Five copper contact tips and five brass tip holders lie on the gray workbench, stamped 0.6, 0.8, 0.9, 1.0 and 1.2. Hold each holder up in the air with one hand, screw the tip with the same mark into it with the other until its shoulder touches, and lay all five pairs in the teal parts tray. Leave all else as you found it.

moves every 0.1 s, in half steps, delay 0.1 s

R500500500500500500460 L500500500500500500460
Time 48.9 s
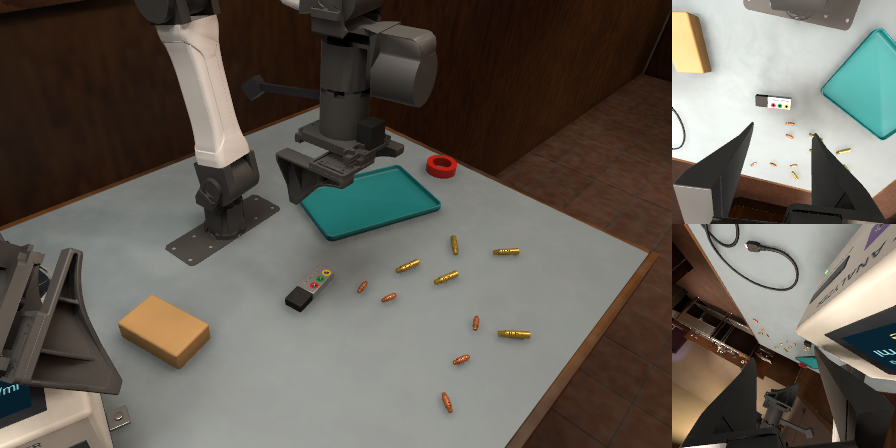C538 R454590319576555534435558549075 L498594388498600500562501578075

R504494501498496499460 L505502497501496498460
R507486504495492497460 L512506493503492497466
R518468511488482491476 L527512484506482491500
R530448518481470487500 L545518472510470486500
R540424529475456479500 L565526457512456478500
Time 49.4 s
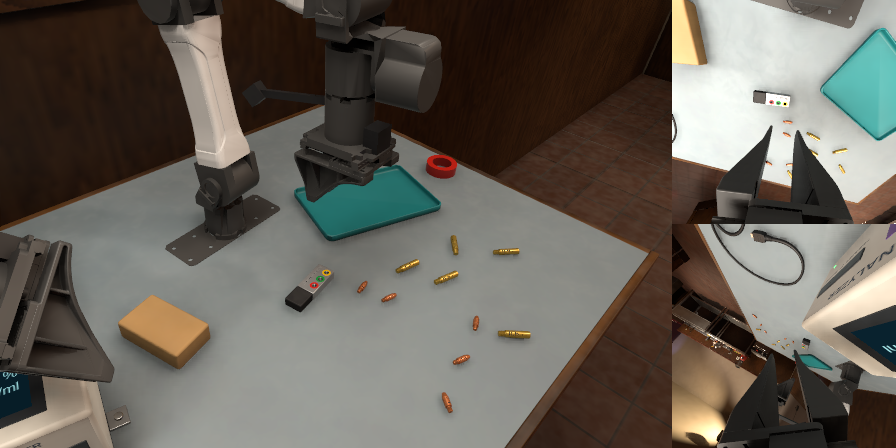C538 R456587320575555537434562542026 L501595386501600502557497582030

R548404538468446473500 L584536441514444471500
R551394540464440466500 L595544432512436464500
R551390540463438461500 L601550423509432459500
R549390542463438459500 L602552419505432456500
R543390540466440456500 L601554417502434453500
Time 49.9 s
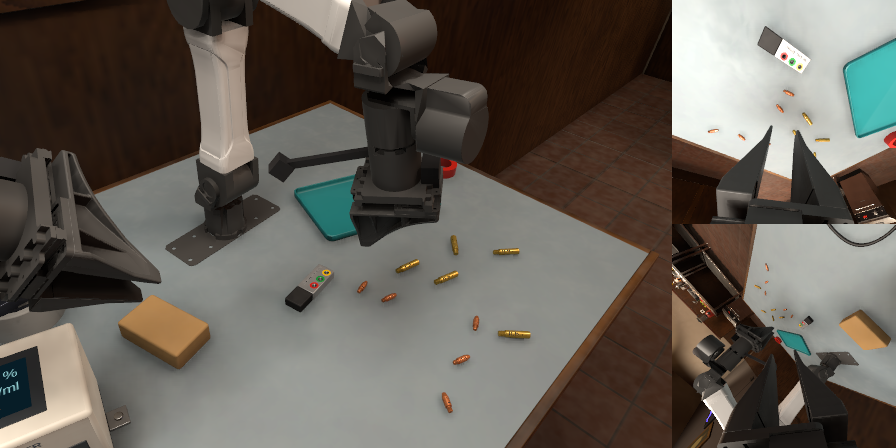C538 R466565329569548554443582498026 L519603374520597516514481597030

R535398538470444457500 L597554414496436451500
R526408534473452460500 L596556412492438450500
R518428525480462468500 L588556418489446454500
R509450519485474477500 L577558427490456460500
R506470510491486485500 L558560445493470471500
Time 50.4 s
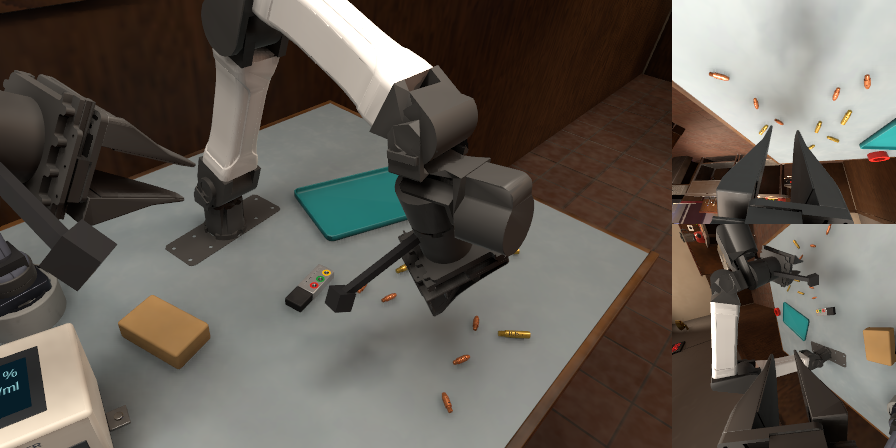C538 R473545336559542569477591465026 L539615356543586527464489593030

L541562461494482482500
R502496499498498499500 L525556476
R502498499 L514544485
L506532493
L501526496
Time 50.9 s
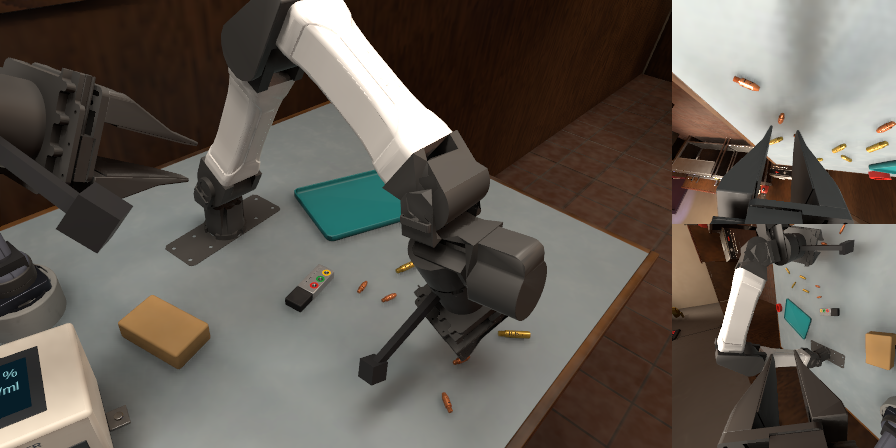C538 R473543337558541570482591462026 L546625349548583529453496588030

L499520498
hold
hold
hold
hold
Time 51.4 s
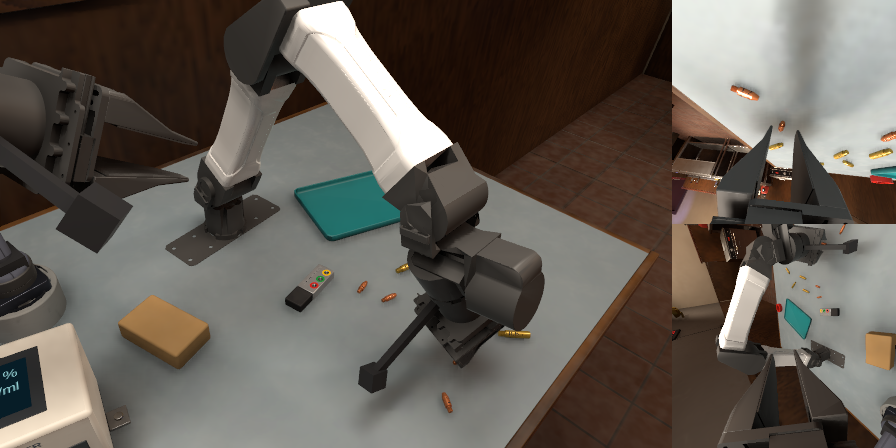C538 R473543337558541570482591462026 L546628349548583529454496588030

L504514501502498501500
L509520504
L508522502
L510514501
L508510502
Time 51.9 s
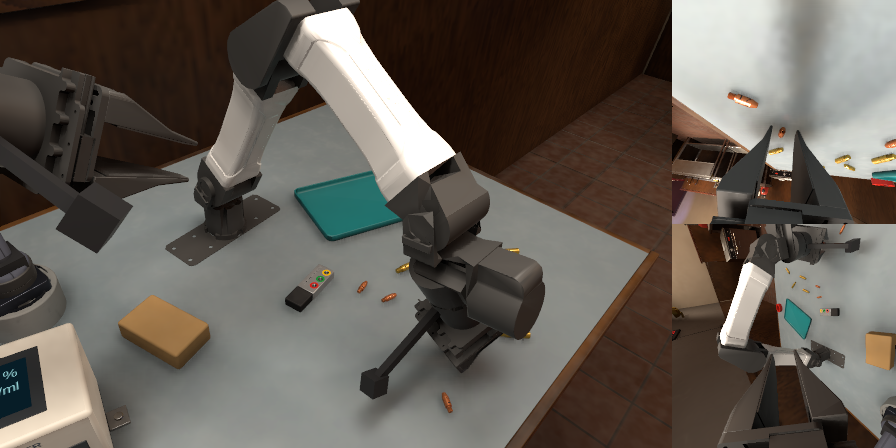C538 R473543337558541570482591462026 L547630349548583530453495588030

hold
hold
hold
hold
L510506501
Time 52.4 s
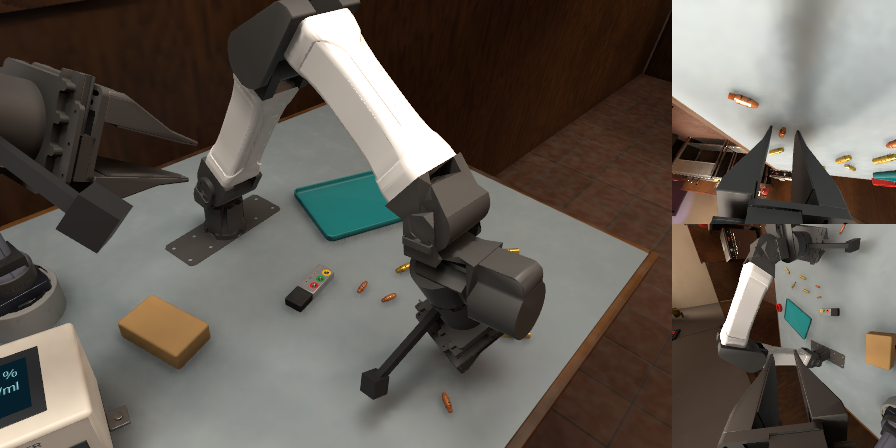C538 R473543337558541570482591462026 L547630349548583530453496588030

L513504497501498498500
L513504497
hold
hold
hold
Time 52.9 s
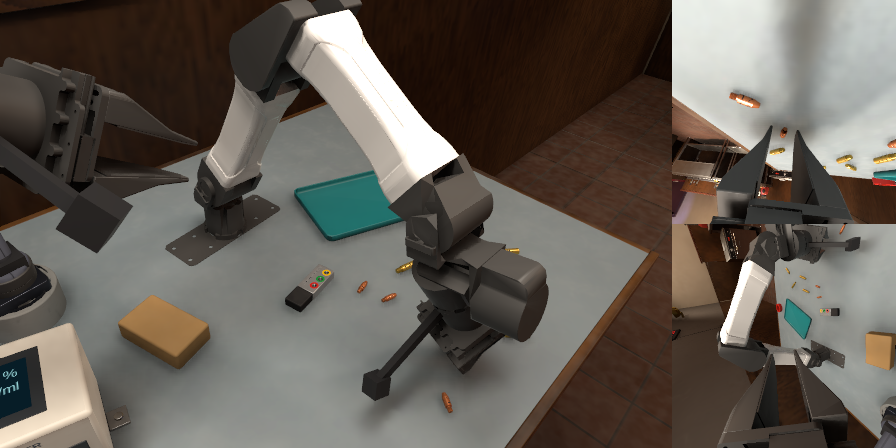C538 R473543337558541570482591462026 L548630349548583530453495588030

hold
L510504501499498498470
hold
hold
hold
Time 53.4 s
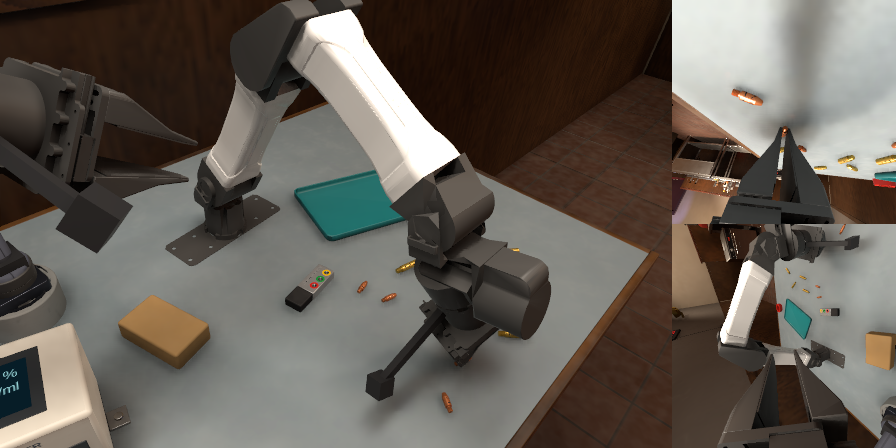C538 R473543337558541570482591462026 L549630349548583529453496588007

hold
hold
L502500501
L499488502
L494470507501502502500
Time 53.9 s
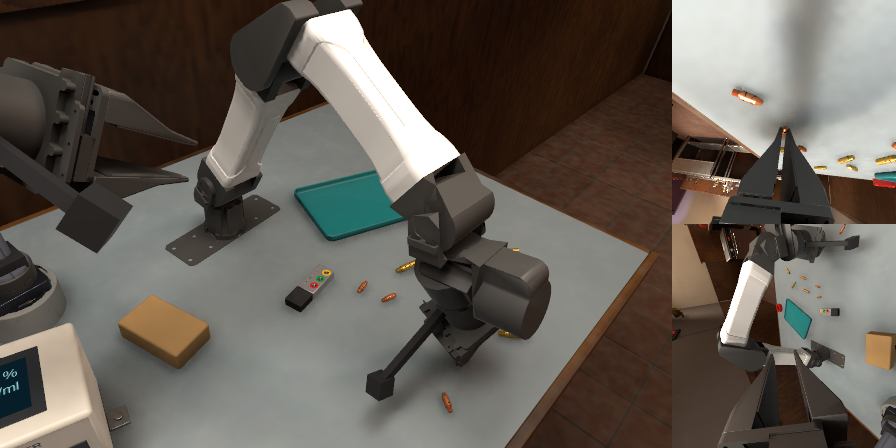C538 R473543337558541570482591462026 L548630348548583529453496588007

L486442507499504502500
L476420498496516501500
L464408488491534502500
L450408477487554501500
L435416472486570498500
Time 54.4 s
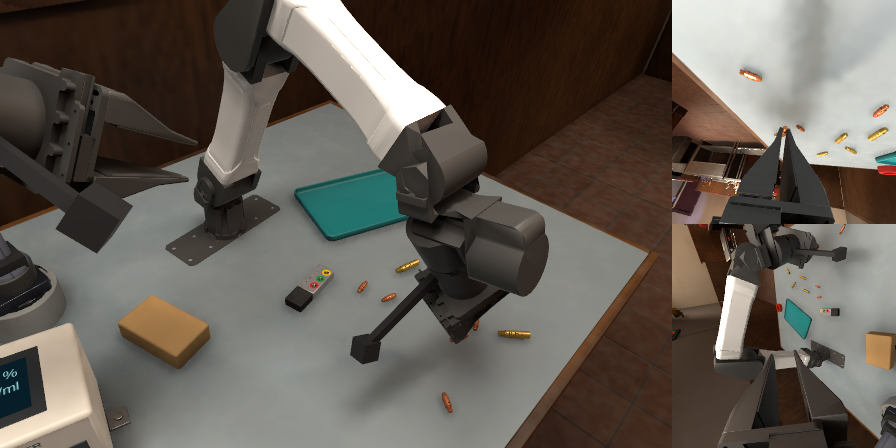C538 R473543337558541570482591462026 L544617348550584522464497593007

L429424473487580494500
L428426475489584489500
L431428480490584483500
L432430484489582479500
L435432489491580473500
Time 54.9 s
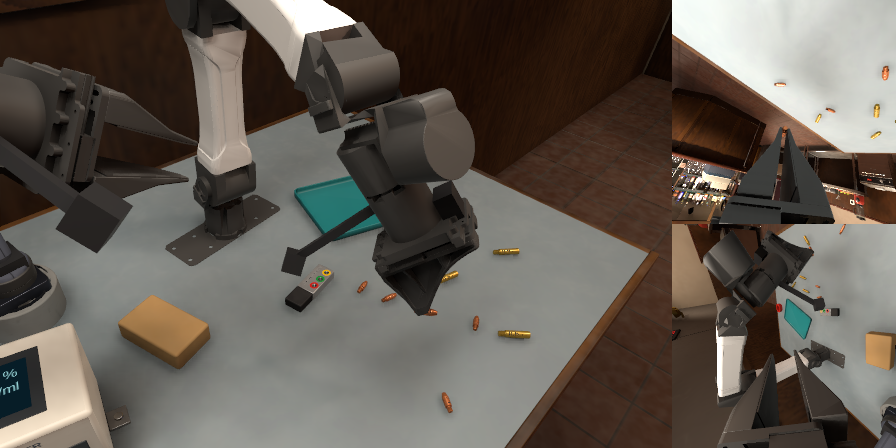C538 R473543337558541570482591462026 L529601342557580481523507597007

L436436491492580467500
L440438492491578463500
L441442495491574456500
L443442495492572452500
L443444497491568448500
